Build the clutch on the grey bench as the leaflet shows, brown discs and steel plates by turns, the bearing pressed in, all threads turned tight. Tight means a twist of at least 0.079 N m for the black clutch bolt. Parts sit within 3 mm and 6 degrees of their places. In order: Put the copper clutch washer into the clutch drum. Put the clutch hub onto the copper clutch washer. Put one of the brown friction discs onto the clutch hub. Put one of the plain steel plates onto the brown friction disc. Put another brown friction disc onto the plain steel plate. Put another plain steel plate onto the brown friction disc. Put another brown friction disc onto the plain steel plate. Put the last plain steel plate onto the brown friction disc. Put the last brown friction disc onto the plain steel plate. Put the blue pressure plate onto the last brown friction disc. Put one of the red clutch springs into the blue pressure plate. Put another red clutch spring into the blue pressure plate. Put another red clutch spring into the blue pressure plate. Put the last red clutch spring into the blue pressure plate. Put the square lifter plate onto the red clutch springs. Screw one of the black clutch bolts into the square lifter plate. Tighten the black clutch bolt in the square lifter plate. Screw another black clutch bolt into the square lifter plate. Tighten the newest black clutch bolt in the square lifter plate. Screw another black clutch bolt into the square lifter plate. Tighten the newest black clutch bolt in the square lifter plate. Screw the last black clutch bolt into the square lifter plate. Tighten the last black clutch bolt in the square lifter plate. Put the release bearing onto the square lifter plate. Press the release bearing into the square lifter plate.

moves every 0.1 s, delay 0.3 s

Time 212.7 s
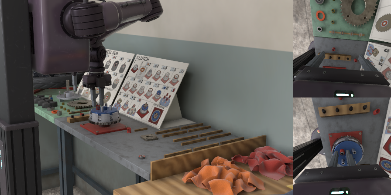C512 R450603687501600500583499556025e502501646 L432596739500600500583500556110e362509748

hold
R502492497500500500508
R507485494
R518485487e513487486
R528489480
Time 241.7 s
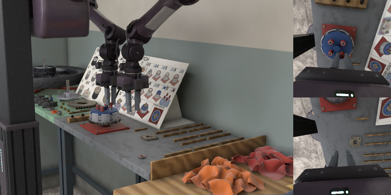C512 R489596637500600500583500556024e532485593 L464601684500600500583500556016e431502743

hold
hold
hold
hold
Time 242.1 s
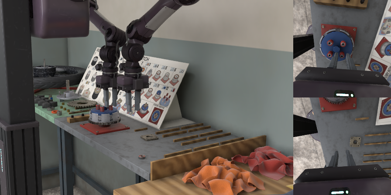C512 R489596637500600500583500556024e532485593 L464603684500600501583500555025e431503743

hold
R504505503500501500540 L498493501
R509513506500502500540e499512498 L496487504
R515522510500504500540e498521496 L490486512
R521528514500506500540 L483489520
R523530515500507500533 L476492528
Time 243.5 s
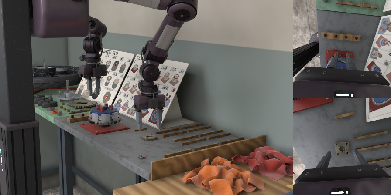C512 R504616647500600500590500544073e529498596 L441596712500600500583500556025e396491755

L475500530
L482499522
L489499513
L495499506
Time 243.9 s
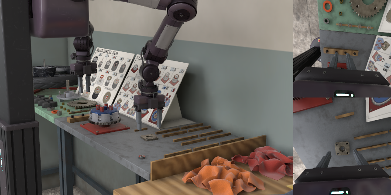C512 R504616647500600500590500544073e529498596 L429596728500600500583500556025e373487752

L498499501
hold
hold
hold
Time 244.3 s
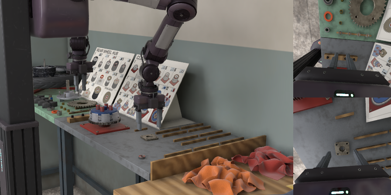C512 R504616647500600500590500544073e529498596 L425596734500600500583500556025e364485749

hold
R499500499 L500499498
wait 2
R499499498
hold
R500500499
R500505499
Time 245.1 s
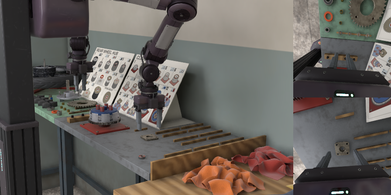C512 R504616648500600500590500544073e529498596 L425596734500600500583500556025e364485749

R500511499
R500515499
R500516499
R500514498
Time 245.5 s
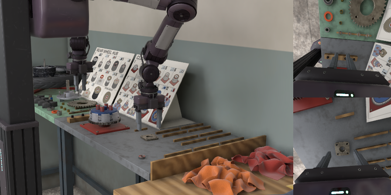C512 R504617647500600500590500544073e529499596 L425596733500600500583500556025e364485749

R500511498
R499506499
hold
hold
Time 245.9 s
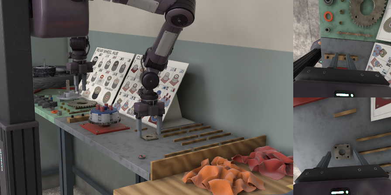C512 R504624647500600500590500544073e528503597 L425596734500600500583500556025e364485749

R500500498500500500460
R500500498500500500460
R499499498500500500460
R499499499
hold
R500500499500500500460
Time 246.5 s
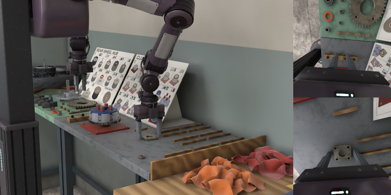C512 R504625647500600500590500544073e527504598 L425596734500600500583500556025e364485749

R500500499500500500490
R500500499500500500490
R500500499500500500490
hold
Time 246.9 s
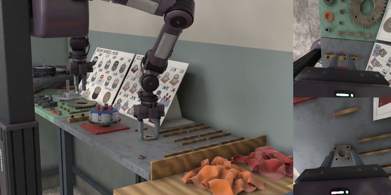C512 R504625647500600500590500544056e527504598 L425596733500600500583500556025e364485749

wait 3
R498492500
R494483503500499500500
R485476511
R476472518500498500500
R469472522500497500500
R466472525500497500500
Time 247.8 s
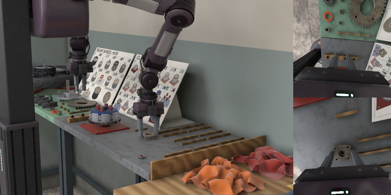C512 R503622648500600500589500545056e528503598 L425596734500600500583500556025e364485749

R465473526500497500500
R466474526500497500500e489493536
R465474526500497500500e486494537
R465476527500496500500e483497536
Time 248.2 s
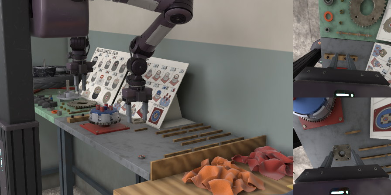C512 R490610658500600500588500548056e527501607 L425596734500600500583500556025e364485749

R464482527500497500500e479499537
R464488528500497500500
R465496526
R469502523500498500500
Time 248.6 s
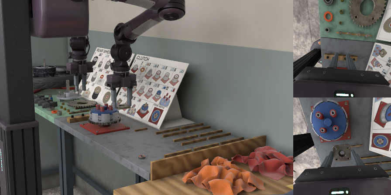C512 R474599671500600500585500553056e521499622 L425596734500600500583500556025e364485749

R479506516
R488509508
hold
R499501499
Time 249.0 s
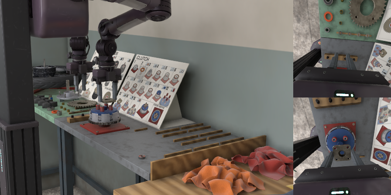C512 R459596683500600499583500556056e509501637 L425596734500600500583500556025e365485749

hold
hold
R500500499
R501502499501500500500
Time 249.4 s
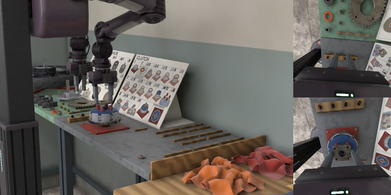C512 R456599685500600499583500556056e506502639 L425596733500600500583500556025e365485750

R501503499
R501504499501501500510
hold
R500500499500500500500
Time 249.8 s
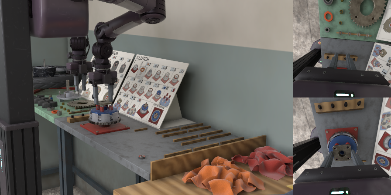C512 R456600685500600500583500556056e506503639 L425596734500600500583500556025e365485749

hold
hold
hold
hold
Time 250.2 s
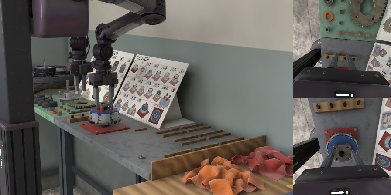C512 R457601686500600500583500555056e506503639 L425596733500600500583500556025e365485749

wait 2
R500499498 L500500498
R501493496 L504505495500497500500
R504487492 L509512491500492500500
R511486483 L516521486500483500500
R518489473e522490480 L522528483500475500500
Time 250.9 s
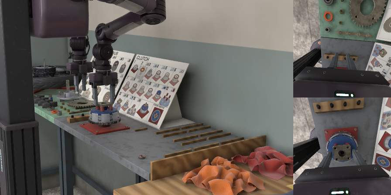C512 R457600685500600500583500556066e506503639 L425596733500600500583500556025e365485750

R524494464e526490472 L524530481500472500500
R527498458e527493465 L523528481500474499500
R527500456e526494460 L517521486500483499500
R527501456e523493458 L510514491500492500500
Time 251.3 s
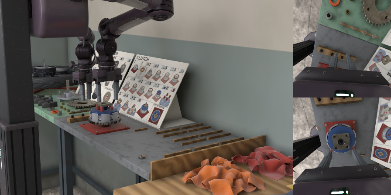C512 R463595677500600501583499556066e513500633 L433607728500600500563500578025e378490753

R527501457 L504506495500497500500
R527502457 L500501498
R526502459
R524501463
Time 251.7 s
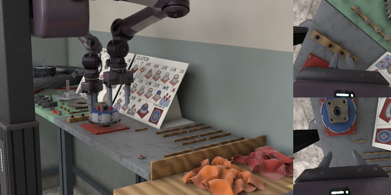C512 R475595658500600501583499556066e525496616 L440616722500600500544500590025e391497754

R518501471e505491466
R511501481
R505500491
hold
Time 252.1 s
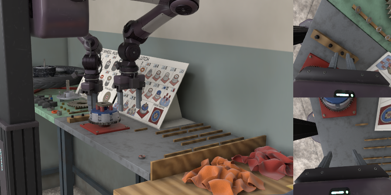C512 R486596641500600501583500555066e531493594 L440616722500600500544500590025e391498754

hold
hold
L500503499
L500507500501500500500
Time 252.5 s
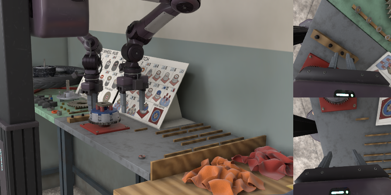C512 R489596638500600501583500556066e531492588 L440616722500600500544500590025e391498754

L500509500
L500508499
L499504499
L499501499
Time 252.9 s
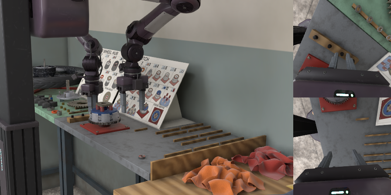C512 R489596638500600500583500556066e531492588 L440618723500600500544500590025e392498754

hold
L500499499500500500476
hold
hold
hold
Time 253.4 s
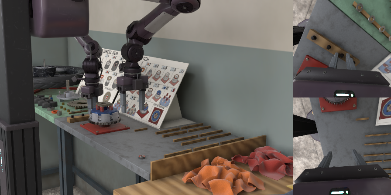C512 R489596638500600500583500556066e531492588 L440620722500600500544500590025e393500753

hold
hold
hold
hold
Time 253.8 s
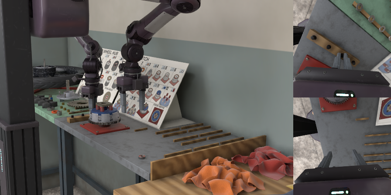C512 R489596638500600500583500556066e531492588 L440620723500600500544500590009e393500753

L499492499
L500483498
L501477494500498500500
L503474489500496500500e499490503
L506470479500493500500e507492502
L509468470500489500500e515496501
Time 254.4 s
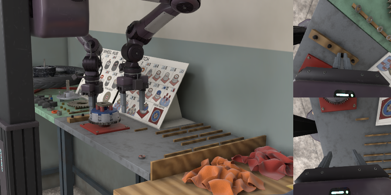C512 R489596638500600500583500556066e531492588 L440617722500600500544500590009e392498754

L510469465500486500500e522499500
L511470464500485500500
L511472463500484500500
L512475462500483500500
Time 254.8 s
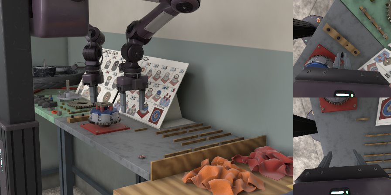C512 R488596638500600500583500556066e531492588 L442604714501600500534500594009e393495755

L514482461500484500500e547504490
L515490460500486500500e554499486
R500500499 L514497462500488500500e551500482
L513503467499490500500e542501480
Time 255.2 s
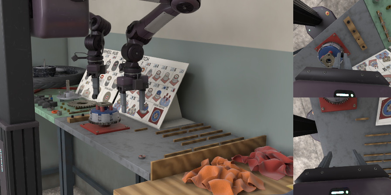C512 R489596638500600500583500556066e531492588 L448591698501600500510500599009e407496753

L508507477499494500500e529499485
L503509489e516500490
L501506496
hold
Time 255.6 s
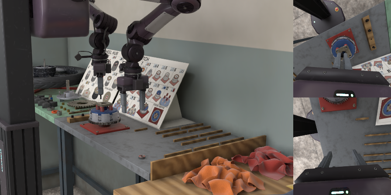C512 R489596638500600500583500555066e531492588 L454590682501600500492500600009e429496746

hold
hold
hold
hold
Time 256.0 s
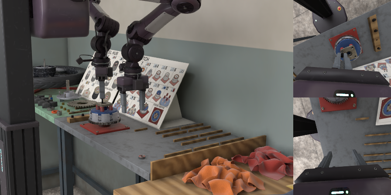C512 R489596638500600500583500556066e531492588 L456592679501600500490500600009e434497743

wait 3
L498501500
L497503501500502500500
L497504501500503500500
L498505500500502500500
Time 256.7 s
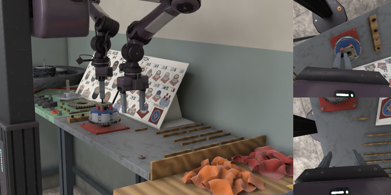C512 R489596638500600500583500555066e531492588 L456592679501600500490500600009e433497743

L498505500
L499505500
L499505499
L499505499
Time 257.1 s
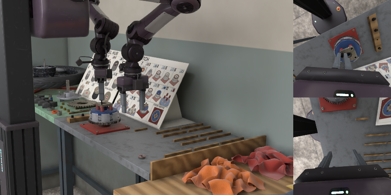C512 R489596638500600500583500556066e531492588 L455595679500600500493500600009e433497744

L499505499
L499500500
hold
hold
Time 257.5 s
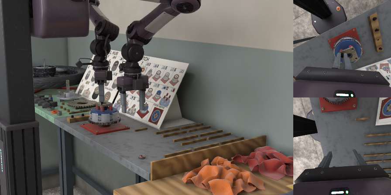C512 R489596637500600501583500556066e531492588 L455596679500600500493500600009e433498743

hold
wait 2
L499499499
L499496499
L499492500500500501500
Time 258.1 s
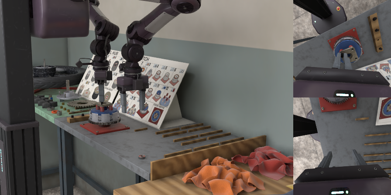C512 R489596638500600501583500556066e531492588 L455596679500600500493500600009e432499743

L499491500
L499492499
L499495499
hold
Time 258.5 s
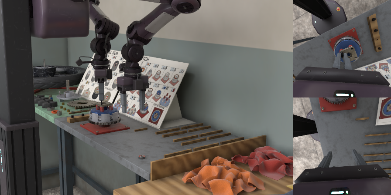C512 R489596638500600500583500556066e531492588 L455594679500600500493500600009e433498743

hold
L499500500
L499502500
L499504500
L499505499
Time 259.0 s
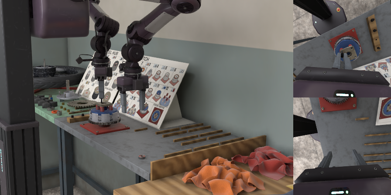C512 R489596638500600500583500556066e531492588 L455592679499600500493500600009e433497744

L499505499
L499505499
L499505500
L499505500501500499500
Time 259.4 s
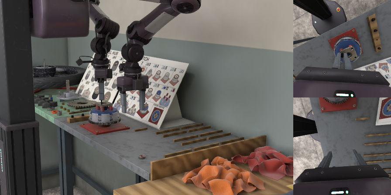C512 R489596638500600500583500556066e531492588 L455594679499600500493500600009e433498743

L499505500
L499499500500500500500
hold
hold
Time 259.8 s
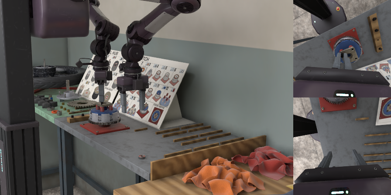C512 R489596638500600501583500556066e531492588 L455596679500600501493499600009e433499743

L499500499
hold
hold
L499496500
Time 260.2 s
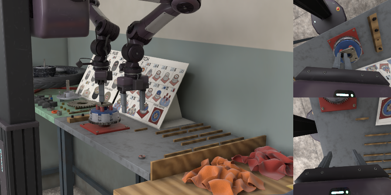C512 R489596638500600500583500556066e531492588 L455596679500600500493500600009e433499743

L499492500
L499491499
L500492499
L499495500
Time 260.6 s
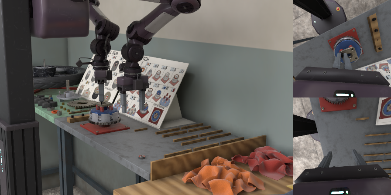C512 R489596637500600501583500556066e531492588 L455595679500600500493500600009e433499743

hold
hold
hold
hold
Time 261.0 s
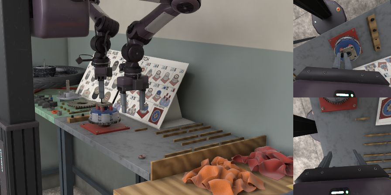C512 R489596638500600501583500555066e531492588 L455592679500600500493500600009e433497744

hold
L499502499499500499500
L499504499
L499505499500501500500
L500505499
L500505500
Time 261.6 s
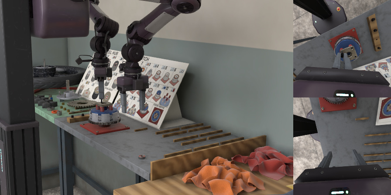C512 R489596637500600501583500556066e531492588 L455593679500600500493500600009e432498744

L499505500
L499505499
L499505499
L498504500
